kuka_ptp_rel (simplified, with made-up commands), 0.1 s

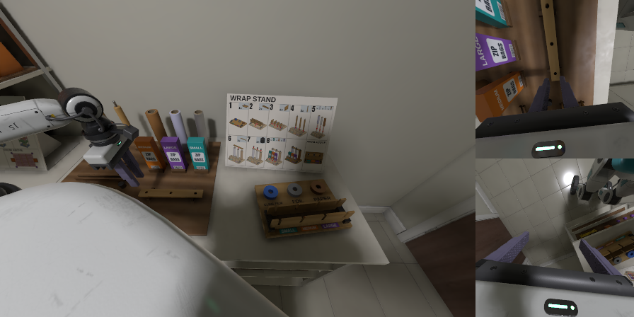R joints -1 116 21 111 -58 97 -152, 340 -390 311, 0 0 -100, 0 100 0, 128. L joints 88 119 -91 126 -91 86 -49, 219 505 106, 1 -1 -100, -82 -57 0, 26. Torso joints 354. Base. Head 34 45. Camera 137 45 526, 59 39 -71, 56 -83 0

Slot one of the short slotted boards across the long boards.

L: PTP_REL {A1 0.57, A2 2.11, A3 -0.55, A4 -2.79, A5 0.03, A6 0.11, A7 -5.09}
